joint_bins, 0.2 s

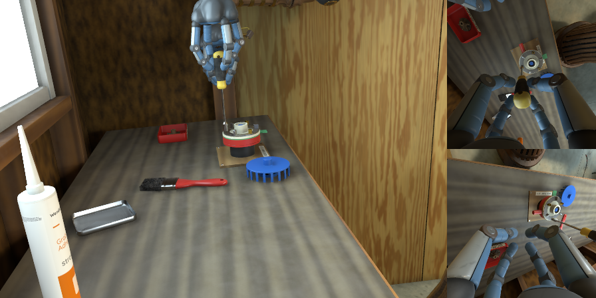R joints 80 70 -86 87 94 -87 -34, 632 -531 1146, 5 42 -90, 77 57 31, 30, tips 0 -25 179, 24 0 179, 0 25 179, -25 0 179. L joints -18 88 -91 53 88 -88 87, 671 -320 1225, 0 0 -100, -96 -27 0, 41, tips 0 30 178, 31 0 179, 0 -30 179, -31 0 179. Torso joints 569. Base. Camera 863 868 1383, -14 -94 -32, -98 18 -9

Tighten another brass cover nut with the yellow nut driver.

128 128 128 128 128 128 128 39 128 128 128 128 128 128 128 128 128 128 128 128 127 129 127 127 130 128 201 53 128 128 128 128 128 128 128 128 128 128 128 128 126 128 128 128
